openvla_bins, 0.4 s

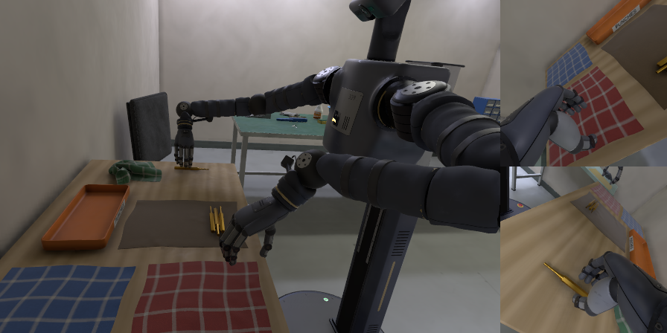R -253 -15 1226, -10 93 36, 22 37 -90, 29, tips 15 25 124, 20 69 125, 4 68 125, -13 69 121, -27 71 109. L -5 177 621, -10 93 36, 98 3 18, 52, tips 15 -14 124, 21 -81 125, 4 -81 125, -12 -81 122, -27 -83 109. Base. Camera 1279, 9 -93 -36

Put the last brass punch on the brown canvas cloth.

128 137 132 128 126 127 76 128 128 128 128 128 128 128 128 128 128 128 128 128 128 128 128 128 128 128 128 128 137 128 128 128 128 128 128 128 128 128 128 128 128 128 128 128 128 128 128
